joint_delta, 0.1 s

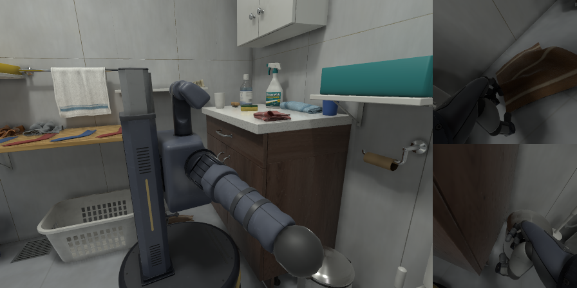R joints 48 80 -102 128 -13 -28 124, 365 -227 333, 4 50 -87, 100 -8 0, 16, tips 17 25 107, 17 68 108, 7 44 74, -10 40 66, -22 39 59. L joints -33 49 -49 67 -34 -49 171, 22 542 37, 2 7 -100, -27 -96 -7, 25, tips 17 -19 107, 17 -75 108, 6 -44 74, -10 -40 66, -21 -39 59. Torso joints 231. Base. Camera -162 -812 1000, 38 89 -26, 91 -41 -3

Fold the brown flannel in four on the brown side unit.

R501501500501501500499501t500500499i500500500m500500499r500501500l500500500 L504469542452502546479500t500500500i500500500m500500500r500500501l500500499 T499
